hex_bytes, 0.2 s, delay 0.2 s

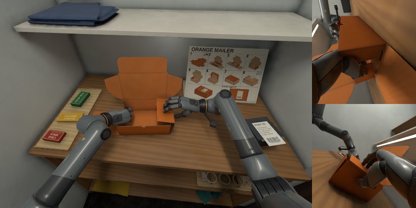R 70 514 441, -73 68 10, -68 -73 2, 48, tips 17 17 123, 27 81 125, 6 81 124, -15 79 121. L -158 557 474, -6 55 83, -100 1 -8, 0, tips 15 -37 124, 24 -53 125, 6 -52 124, -13 -51 121. Base. Head 0 46. Camera 597, 0 72 70, 100 0 0

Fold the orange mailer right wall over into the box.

8018058259387F97E0B757FF80F7FE7FF7F08008007ED8018037ED800800800800800800800FFF800800800800800800800800800800800800800800800800800
